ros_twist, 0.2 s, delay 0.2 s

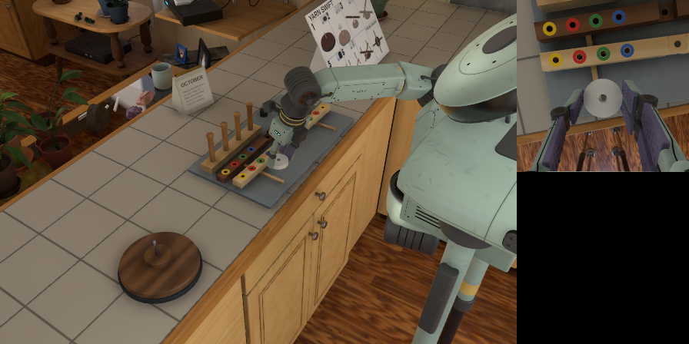R 618 -23 90, 30 -3 -95, -6 -100 1, 50. Base. Camera -13 738 869, 52 -56 -64, -75 -66 -3

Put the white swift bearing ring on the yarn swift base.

twist: {linear: {x: -0.023, y: 0.235, z: 0.035}, angular: {x: 0.00, y: 0.02, z: 0.54}}
gripper: {position: 0.041}
cmd_vel: {linear: {x: 0.000, y: 0.000}, angular: {z: 0.00}}
